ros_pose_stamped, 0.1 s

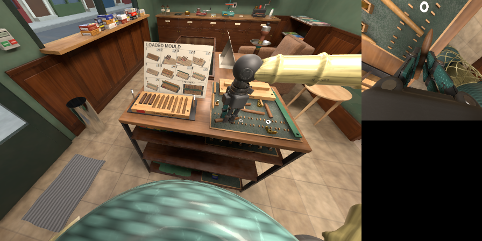R 544 -157 81, 0 -1 -100, -96 -27 0, 17. Camera 128 10 492, 66 9 -74, 13 -99 0
pose: {position: {x: 0.5444, y: -0.1573, z: 0.0806}, orientation: {x: 0.798, y: -0.602, z: 0.004, w: 0.004}}
gripper: {position: 0.0170}

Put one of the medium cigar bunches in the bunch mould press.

pose: {position: {x: 0.5551, y: -0.0930, z: 0.0804}, orientation: {x: 0.854, y: -0.520, z: 0.001, w: 0.000}}
gripper: {position: 0.0138}
